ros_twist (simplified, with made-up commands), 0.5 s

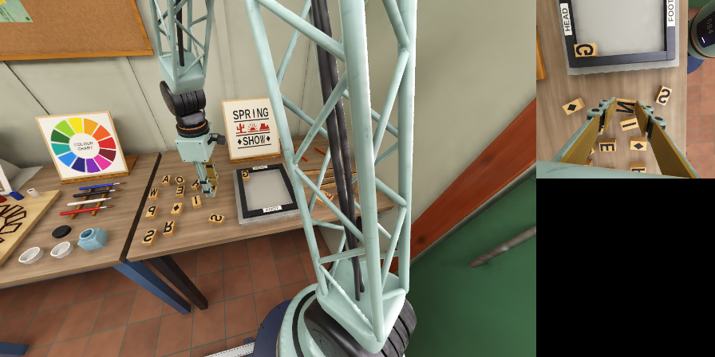R 592 120 82, 1 0 -100, -87 49 -1, 49. Base. Head -29 43. Camera 52 169 584, 64 -36 -68, -49 -87 0

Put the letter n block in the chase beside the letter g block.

twist: {linear: {x: 0.033, y: -0.188, z: 0.052}, angular: {x: 0.00, y: 0.01, z: 0.19}}
gripper: {position: 0.041}
cmd_vel: {linear: {x: 0.000, y: 0.000}, angular: {z: 0.000}}
head: {pan: 0.00, tilt: 0.00}
